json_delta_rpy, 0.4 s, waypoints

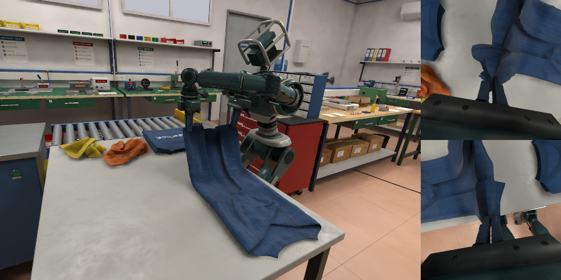R 347 189 1003, 21 -1 -98, 0 -100 1, 5. L 573 184 1003, 0 0 -100, 0 100 0, 8. Base. Camera 971 1015 1274, -49 -81 -33, -86 50 6

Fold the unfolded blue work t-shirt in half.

{"right": {"position": {"x": 0.9, "y": 4.0, "z": 7.0}, "grip": 0.00}, "left": {"position": {"x": 1.1, "y": 3.9, "z": 7.3}, "rotation": {"roll": 0.1, "pitch": 0.0, "yaw": 0.0}, "grip": 0.06}, "base": {"forward": 0.0, "left": -0.1, "turn_left": 0.0}}
